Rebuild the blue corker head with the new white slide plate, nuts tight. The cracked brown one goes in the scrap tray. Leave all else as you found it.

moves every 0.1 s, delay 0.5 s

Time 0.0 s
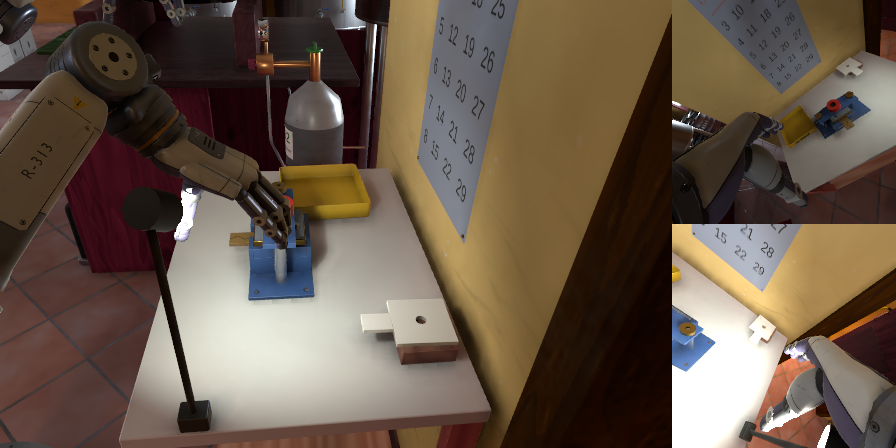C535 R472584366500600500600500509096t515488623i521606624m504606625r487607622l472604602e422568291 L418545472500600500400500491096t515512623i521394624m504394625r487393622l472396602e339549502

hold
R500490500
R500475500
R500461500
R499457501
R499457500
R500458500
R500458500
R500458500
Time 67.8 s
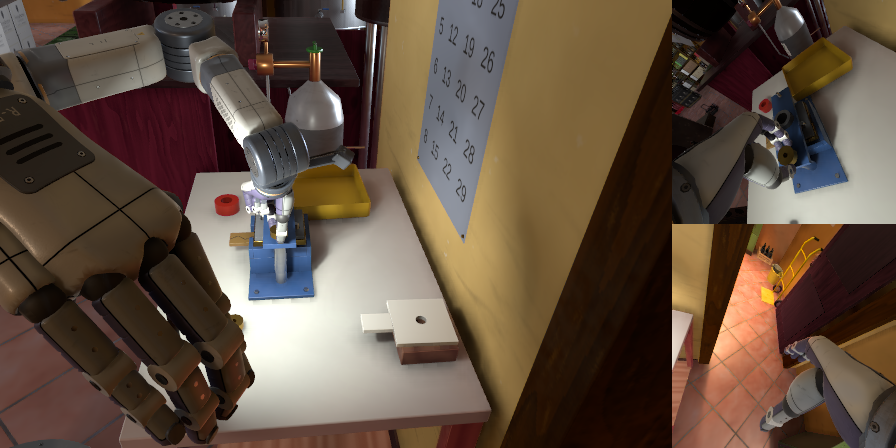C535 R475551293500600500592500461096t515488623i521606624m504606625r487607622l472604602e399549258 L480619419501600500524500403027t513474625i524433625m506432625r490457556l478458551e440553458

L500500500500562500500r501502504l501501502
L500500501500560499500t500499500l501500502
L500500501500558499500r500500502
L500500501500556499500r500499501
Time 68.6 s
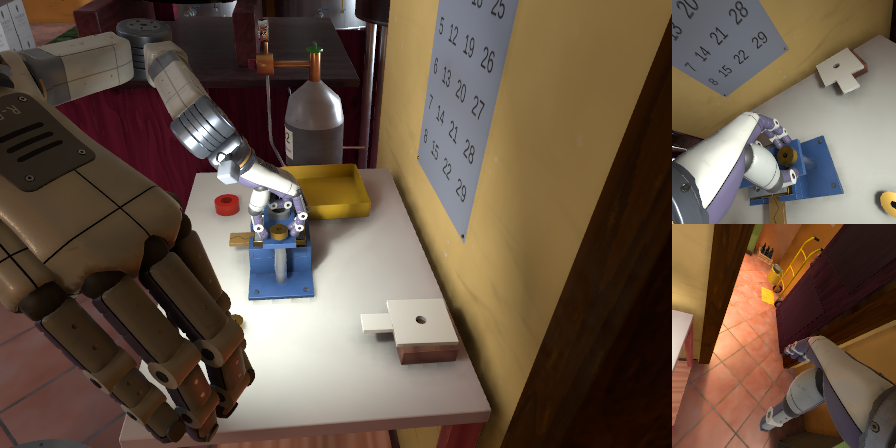C535 R475551293500600500592500461096t515488623i521606624m504606625r487607622l472604602e399549257 L480620419499600500403500477037t515480624i524428625m506427625r491461564l479460558e414561482

L501499501499546500500e506500497
L501500500499547500500
L501500500500550500500
L500500499500553500500
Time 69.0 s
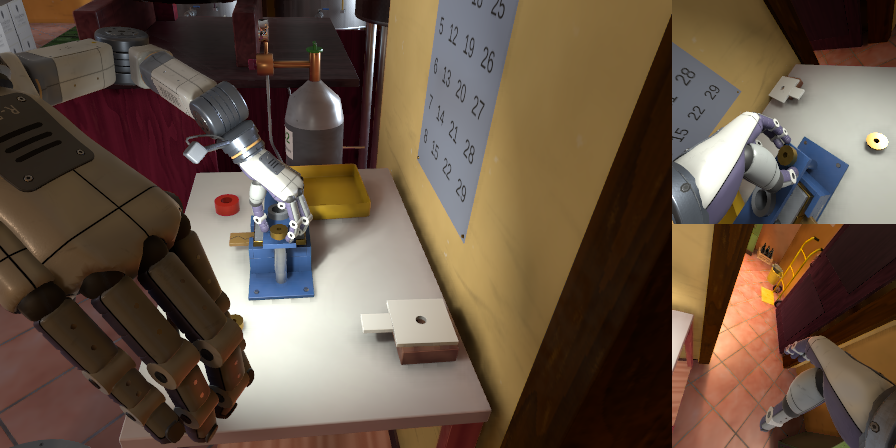C535 R475551293500600500592500461096t515488623i521606624m504606625r487607622l472604602e399549257 L480620419500600501410500543037t515479624i524428625m506427625r490460565l479460559e400565488

L500500499500557500500
L500500499500560500500
L500500500500561500500e547481467
L500500499500562500500
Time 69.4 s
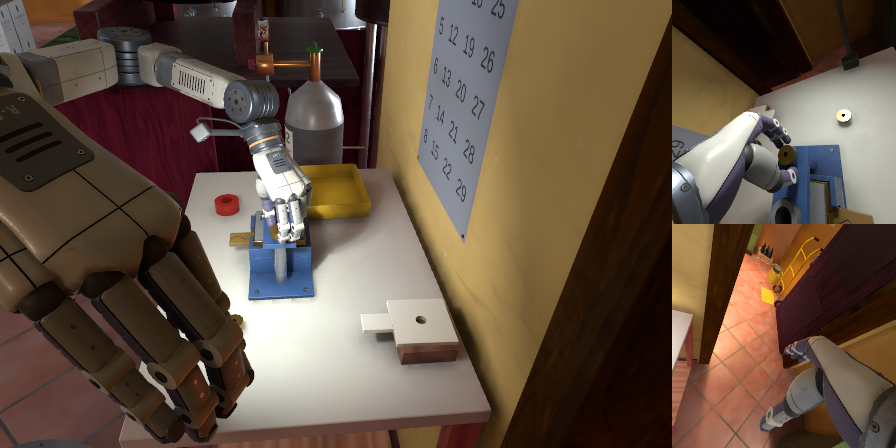C535 R475551293500600500592500461096t515488623i521606624m504606625r487607622l472604602e399549257 L480620419500600500450500587037t515479624i524428625m506427625r490459566l479460559e402565487

L500499500500562500500
L500500499500562501500
L500500500501562501500e532491463
L500500500501562500500
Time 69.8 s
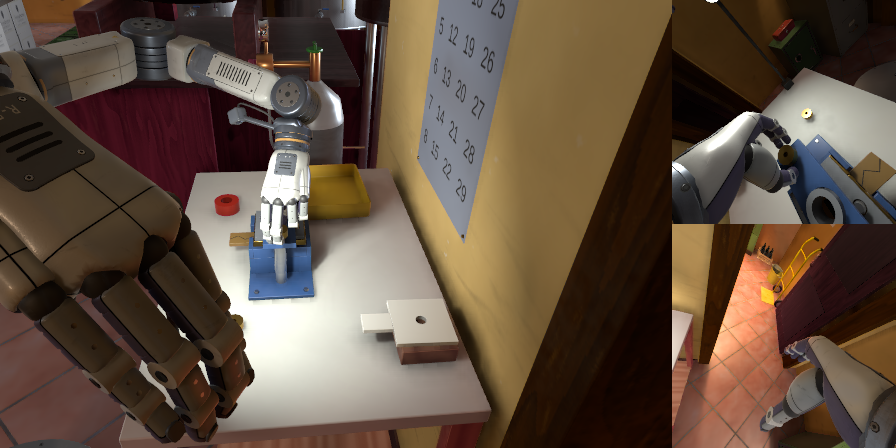C535 R475551293500600500592500461096t515488623i521606624m504606625r487607622l472604602e399549258 L480620419500600500523500597037t515479624i524428625m506427625r490459566l479460559e416560480

L500500501501562500500
L500501500501554500500t500491500i500504500m500508500e514494479
L500500500501533500500t500490500m500509500
Lt500496500i500504500m500504500
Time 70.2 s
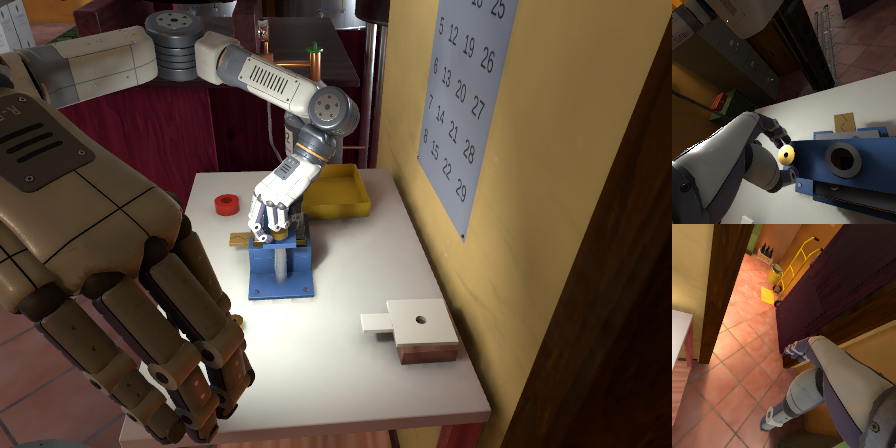C535 R475551293500600500592500461096t515488623i521606624m504606625r487607622l472604602e399549258 L480619419500600499587500550037t515479624i524428625m506427625r490459566l479460559e433555467

L500501501501502500500t500501500i500504500m500499500
L500501501i500504500
Lt501497499i499500500m500501500
Lt502485497i499505499m500507498r500500498l500500498
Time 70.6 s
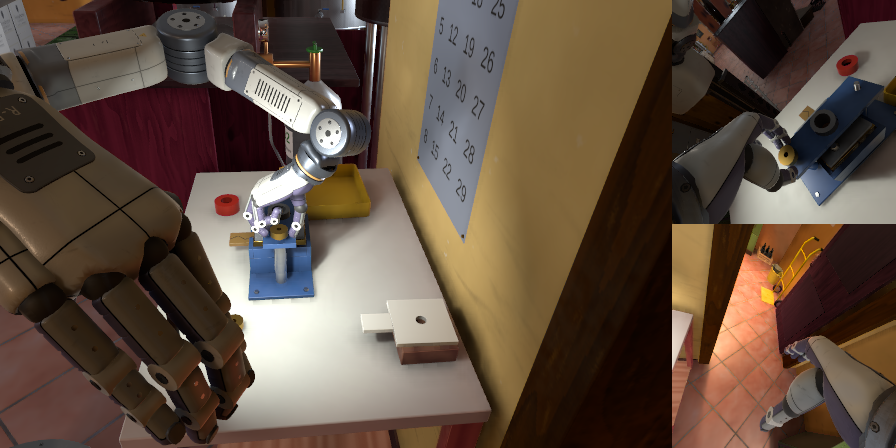C535 R475551293500600500592500461096t515488623i521606624m504606625r487607622l472604602e399549258 L480619419500600499597500477030t515476624i524430625m507431625r490459566l479460559e442553456

L500500500500499500500t503475493i498510497m499512496r500500497
L500500500500482500500t503472490i498514496m499514495l501500497
L500500501500460499500t503472490r500500497
L499500501500443499500t503470488i498517495m500514494r499500497l501499498e484505523
L499500501499438500500t504467486i498518494m500516493l500500498
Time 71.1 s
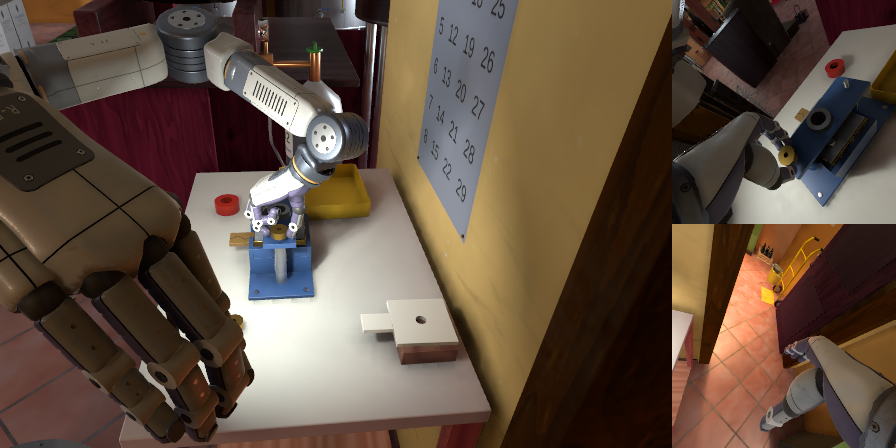C535 R475551293500600500592500461096t515488623i521606624m504606625r487607622l472604602e399549258 L480619419500600500596500472027t515475624i524433625m506432625r490459566l479460559e442552455

L500500500499438500500t505465485r500500497l500500498
L500500500499438500500t506468487i497515495m499515494l500500498
L499500500500437500500t507471488i497514495m499514494r500499497l500499498e460509539
L499500500500437500500t506474490i498513496m499513495l500499498
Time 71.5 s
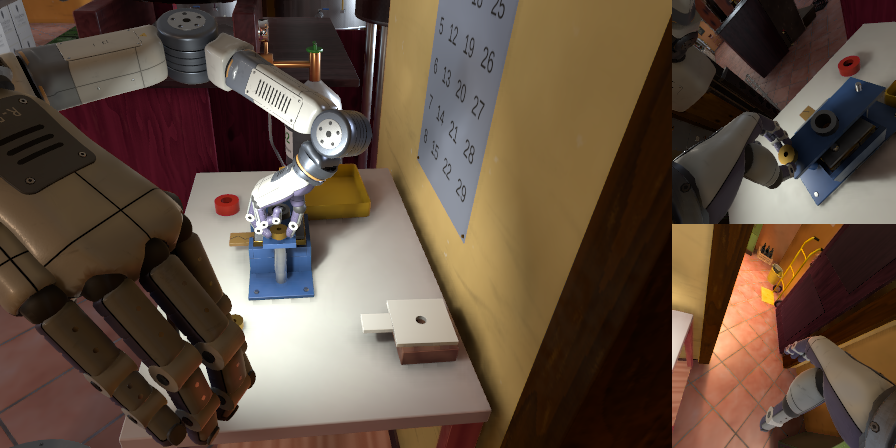C535 R475551293500600500592500461096t515488623i521606624m504606625r487607622l472604602e399549257 L480620419500600501600500494022t514471624i524433625m506435625r491460563l479460557e441553457

L500500500500438500500t506475491i498512496m500512495r500499498l500499498
L500500500500438499500t505476492m500511496r500499498
L500500500500442499500
L499500500499445499500r499499499l500499499
